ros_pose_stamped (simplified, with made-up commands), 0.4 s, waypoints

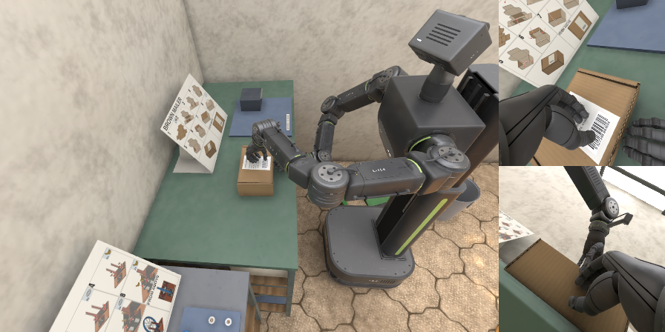R 504 -9 40, 89 27 -37, 36 11 93, 18, tips 13 24 105, 17 54 105, 4 54 105, -10 55 102, -23 57 92. L 573 -4 109, -29 2 -96, -85 45 26, 20, tips 13 -23 105, 18 -55 105, 3 -57 106, -10 -56 102, -23 -58 92. Base. Camera 486 679 844, 14 -65 -75, -99 -9 -10
right_pose: {position: {x: 0.5045, y: -0.0092, z: 0.0396}, orientation: {x: 0.492, y: 0.667, z: 0.450, w: 0.333}}
right_gripper: {position: 0.0182}
right_thumb: {thumb_x: 0.0126, thumb_y: 0.0236, thumb_z: 0.1047}
right_index: {index_x: 0.0174, index_y: 0.0544, index_z: 0.1054}
right_middle: {middle_x: 0.0039, middle_y: 0.0543, middle_z: 0.1051}
right_ring: {ring_x: -0.0102, ring_y: 0.0552, ring_z: 0.1023}
right_little: {little_x: -0.0234, little_y: 0.0567, little_z: 0.0919}
left_pose: {position: {x: 0.5733, y: -0.0040, z: 0.1087}, orientation: {x: 0.515, y: -0.845, z: -0.083, w: 0.118}}
left_gripper: {position: 0.0201}
left_thumb: {thumb_x: 0.0127, thumb_y: -0.0232, thumb_z: 0.1048}
left_index: {index_x: 0.0178, index_y: -0.0552, index_z: 0.1052}
left_middle: {middle_x: 0.0033, middle_y: -0.0566, middle_z: 0.1057}
left_ring: {ring_x: -0.0103, ring_y: -0.0563, ring_z: 0.1019}
left_little: {little_x: -0.0230, little_y: -0.0580, little_z: 0.0922}
base: {forward: 0.0000, left: 0.0000, turn_left: 0.000}

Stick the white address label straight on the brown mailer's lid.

right_pose: {position: {x: 0.5048, y: -0.0093, z: 0.0395}, orientation: {x: 0.492, y: 0.667, z: 0.450, w: 0.333}}
right_gripper: {position: 0.0193}
right_thumb: {thumb_x: 0.0125, thumb_y: 0.0234, thumb_z: 0.1040}
right_index: {index_x: 0.0174, index_y: 0.0542, index_z: 0.1050}
right_middle: {middle_x: 0.0039, middle_y: 0.0544, middle_z: 0.1051}
right_ring: {ring_x: -0.0100, ring_y: 0.0550, ring_z: 0.1020}
right_little: {little_x: -0.0234, little_y: 0.0569, little_z: 0.0918}
left_pose: {position: {x: 0.6267, y: 0.0169, z: 0.0947}, orientation: {x: 0.512, y: -0.848, z: -0.082, w: 0.114}}
left_gripper: {position: 0.0199}
left_thumb: {thumb_x: 0.0128, thumb_y: -0.0230, thumb_z: 0.1040}
left_index: {index_x: 0.0177, index_y: -0.0555, index_z: 0.1057}
left_middle: {middle_x: 0.0033, middle_y: -0.0560, middle_z: 0.1056}
left_ring: {ring_x: -0.0104, ring_y: -0.0566, ring_z: 0.1022}
left_little: {little_x: -0.0231, little_y: -0.0579, little_z: 0.0922}
base: {forward: 0.0000, left: 0.0001, turn_left: -0.001}
